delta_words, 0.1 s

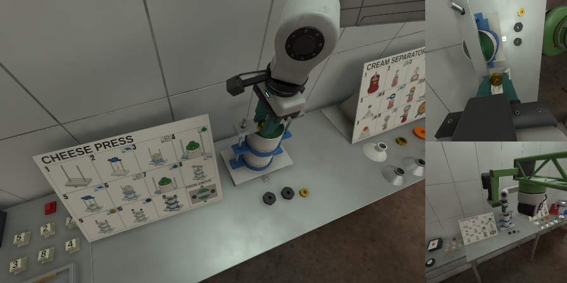R 119 365 295, -3 100 8, 35 9 -93, 27. Base. Camera 668, 0 83 56, 100 0 0

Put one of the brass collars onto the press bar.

R left 7 up 9 away 30 tipaway 0 close 27 B500500500
